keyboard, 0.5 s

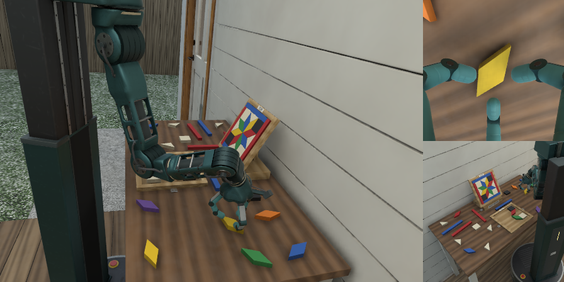R 118 584 702, 0 100 0, -68 0 -73, 47, tips 0 -31 136, 28 16 136, -27 16 137. Base. Camera 1431, 4 42 91, 100 -9 0

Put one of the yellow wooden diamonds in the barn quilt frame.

> f16 x6 thumb 0 1 -1 index -4 -2 -2 middle 5 -2 -2
